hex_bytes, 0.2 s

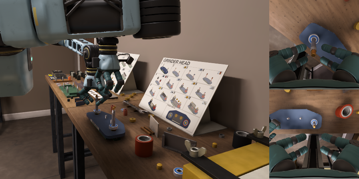R -85 168 692, 1 100 0, 47 0 -89, 31, tips 19 -24 109, 19 23 109, -19 23 109, -19 -23 109. L -161 261 851, 1 100 0, 96 -1 -29, 31, tips 19 23 109, 19 -24 109, -19 -23 109, -19 23 109. Base. Camera 334, 1 21 98, 100 -3 0

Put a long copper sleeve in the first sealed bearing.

800800800800800800B8F800800800800800800800800800800800800802802622800800800B94800800800800800800800800800800800800800800800
